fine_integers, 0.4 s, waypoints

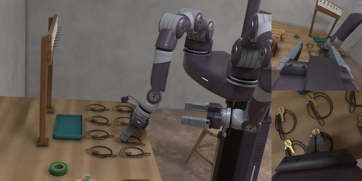R 451 23 19, 45 -16 -88, -37 -93 -1, 8. L 304 239 218, 84 -53 -7, -52 -84 13, 94. Camera 954 1383 774, -34 -87 -35, -94 33 10
45134,2307,1922,29172,-5684,7410,755,30414,23854,21775,19621,-4332,17607,9400

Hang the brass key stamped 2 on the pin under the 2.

45122,2248,1839,29226,-5538,7347,455,30413,23820,21775,19623,-4351,17610,9400
